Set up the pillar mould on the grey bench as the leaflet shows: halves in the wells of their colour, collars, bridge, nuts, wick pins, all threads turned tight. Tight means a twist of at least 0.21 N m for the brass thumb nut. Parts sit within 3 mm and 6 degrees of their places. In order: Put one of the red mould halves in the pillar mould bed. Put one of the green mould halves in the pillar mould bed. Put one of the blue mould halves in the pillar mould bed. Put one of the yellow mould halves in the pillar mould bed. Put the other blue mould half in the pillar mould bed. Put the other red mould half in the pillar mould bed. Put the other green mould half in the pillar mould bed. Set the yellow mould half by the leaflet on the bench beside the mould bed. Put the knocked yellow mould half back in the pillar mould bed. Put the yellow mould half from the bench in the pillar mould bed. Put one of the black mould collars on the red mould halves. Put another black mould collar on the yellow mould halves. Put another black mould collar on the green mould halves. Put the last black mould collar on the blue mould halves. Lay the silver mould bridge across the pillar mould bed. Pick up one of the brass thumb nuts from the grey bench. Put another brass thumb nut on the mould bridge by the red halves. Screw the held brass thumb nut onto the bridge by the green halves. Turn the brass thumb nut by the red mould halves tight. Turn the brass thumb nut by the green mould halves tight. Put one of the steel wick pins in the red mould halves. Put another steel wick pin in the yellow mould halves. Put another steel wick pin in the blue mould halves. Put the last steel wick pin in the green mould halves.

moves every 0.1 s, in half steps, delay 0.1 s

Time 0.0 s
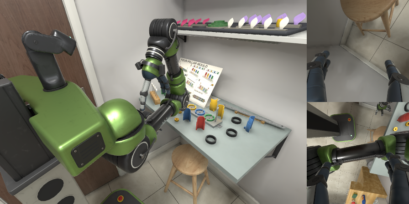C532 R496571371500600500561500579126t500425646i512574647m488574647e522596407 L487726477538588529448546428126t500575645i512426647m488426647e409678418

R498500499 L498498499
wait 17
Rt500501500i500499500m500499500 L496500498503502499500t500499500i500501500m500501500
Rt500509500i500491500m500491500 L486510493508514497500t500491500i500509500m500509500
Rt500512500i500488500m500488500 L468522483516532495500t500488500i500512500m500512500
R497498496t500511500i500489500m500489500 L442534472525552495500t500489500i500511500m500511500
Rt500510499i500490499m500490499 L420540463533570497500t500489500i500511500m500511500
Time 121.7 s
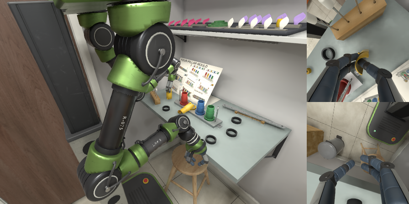C532 R539658362510599503414507551013t500484646i512514647m488514647e453599313 L520637513474595484531524592000t500507645i512495646m488494647e462608459

L498498499
L498500499
L498506499
L498510499
L498512499
L498510499
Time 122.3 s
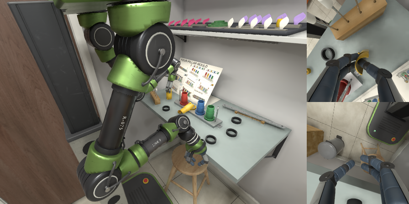C532 R539658362510599503414507551013t500484646i512514647m488514647e453599313 L520638513474595483531524592000t500507645i512495646m488494647e461608459

hold
L498498499
hold
hold
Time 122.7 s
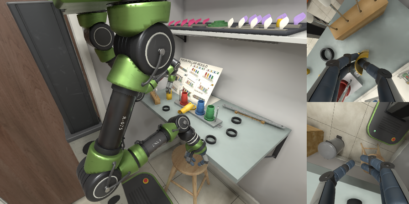C532 R539658362510599503414507551013t500484646i512514647m488514647e453599313 L520639513474595484531524592000t500507645i512495646m488494647e461608459

hold
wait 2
Lt500494498i500508496m500512494
Lt500498499i500503499m500505498
Lt500501500i500499500m500499500
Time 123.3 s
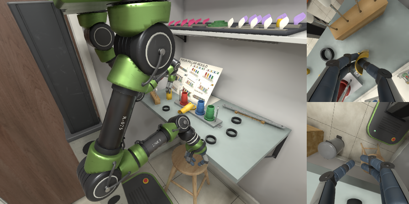C532 R539658362510599503414507551013t500484646i512514647m488514647e453599313 L520639513474595484531524592000t500508645i512493646m488493647e461609459

Lt500502500i500498500m500498500
Lt500503500i500497500m500497500
Lt500504500i500496500m500496500
Lt500508500i500492500m500491499
Lm500493499
Li500495500
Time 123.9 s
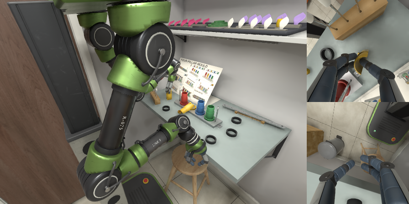C532 R539658362510599503414507551013t500484646i512514647m488514647e453599313 L520639513474595484531524592011t500515645i512487646m488486646e461609459

Lm500498500
L498496499
L498478499
L499454497t500504500i500495500m500496500
L502432492505498496500t500513500i500487500m500487500
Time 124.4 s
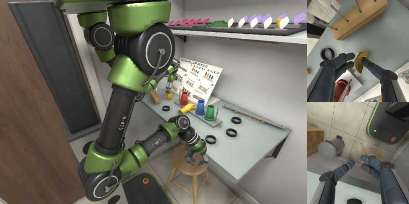C532 R539658362510599503414507551013t500484646i512514647m488514647e453599313 L520637513474595484531524592016t500517645i512485646m488484646e462608460

L505424482509492491500t500521500i500479500m500479500
L516436448519476476500
L529458409528458460500t500511500
L539488374530444448500
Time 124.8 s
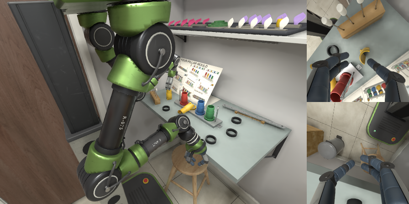C532 R539658362510599503414507551013t500484646i512514647m488514647e453599313 L521628510480597487528518594049t500534645i512468647m488468647e463608459

L544514356529438441500
L547534349525438439500
L551546351523440438500
L553548363521448439500
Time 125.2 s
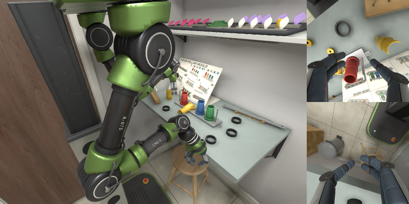C532 R539658361510599503414507551013t500484646i512514647m488514647e453599313 L529628489511599502499498600058t500538645i512463646m488463646e451613446

L553546377519454442500
L547538401515466449500
L540530424511474461500
L527518453507484474500
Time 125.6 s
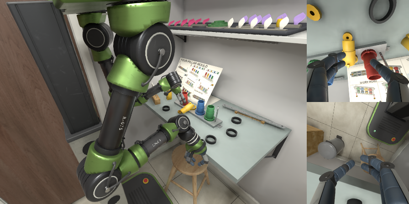C532 R539658361510599503414507551013t500484646i512514647m488514647e453599313 L538635469538590520470491595058t500538645i512463646m488463646e440615440

hold
hold
hold
hold
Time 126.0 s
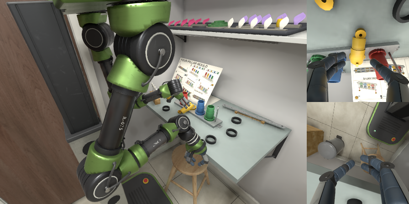C532 R539658362510599503414507551013t500484646i512514647m488514647e453599313 L542638463546585526463492592058t500538645i512463646m488463646e440615439

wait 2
L503510506499504493500
L510522512497508485500
L516534517496510482500
L518536516497508485500
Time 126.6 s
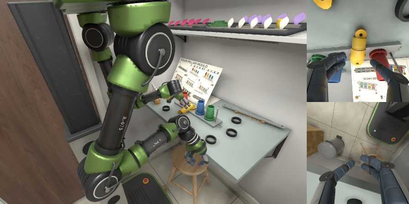C532 R539658361510599503414507551013t500484646i512514647m488514647e453599313 L542639464549583525464493593058t500538645i512463646m488463646e438615439

L522538514
L523534512
L517524507
L509514505499500497500
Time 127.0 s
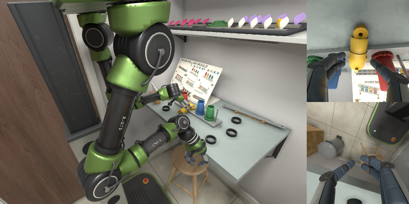C532 R539658362510599503414507551013t500484646i512514647m488514647e453599313 L547645467555580522467497594058t500538645i512463646m488463646e437615440

hold
hold
hold
hold
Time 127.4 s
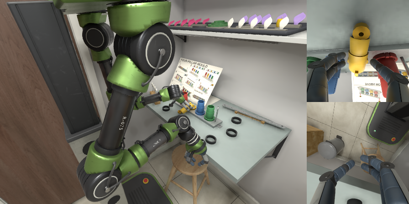C532 R539658362510599503414507551013t500484646i512514647m488514647e453599313 L547647467556580522467498594058t500538645i512463646m488463646e437615440

L500500500
L502504501
L504506502
L504506502
hold
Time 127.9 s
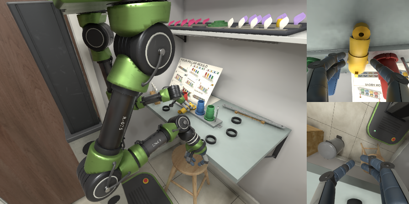C532 R539658362510599503414507551013t500484646i512514647m488514647e453599313 L548648467556580522467498594058t500538645i512463646m488463646e437615440

L502502501
hold
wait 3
Lt500496500i500504500m500504500
Lt500495500i500505500m500505500
